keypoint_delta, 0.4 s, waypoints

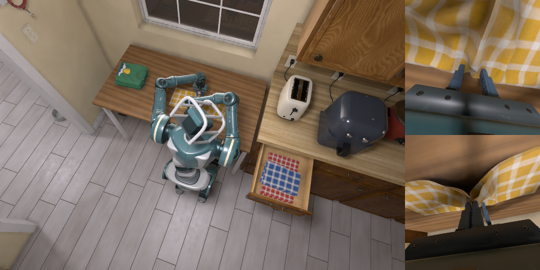R -26 1398 916, 18 84 52, -94 -1 34, 3. L 9 1453 1028, -2 100 -5, -94 0 34, 34. Base. Camera 2278, 2 91 42, 100 -2 0

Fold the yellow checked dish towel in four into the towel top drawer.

R500500500504500498496500501 L501489501497500500505500497 B500500500
